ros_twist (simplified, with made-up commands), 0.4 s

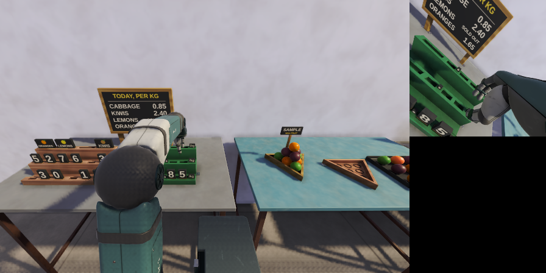R 62 -596 202, -2 -8 -100, 0 -100 8, 32, tips 15 23 124, 24 70 125, 7 70 126. Base. Head -90 28. Camera -60 82 630, 0 -88 -47, -100 0 0

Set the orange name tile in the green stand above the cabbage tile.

twist: {linear: {x: 0.029, y: -0.166, z: 0.084}, angular: {x: -0.04, y: -0.03, z: 0.02}}
gripper: {position: 0.032}
thumb: {thumb_x: 0.000, thumb_y: 0.000, thumb_z: 0.000}
index: {index_x: 0.000, index_y: 0.000, index_z: 0.000}
middle: {middle_x: 0.000, middle_y: 0.000, middle_z: 0.000}
cmd_vel: {linear: {x: 0.000, y: 0.000}, angular: {z: 0.000}}
head: {pan: 0.00, tilt: 0.00}
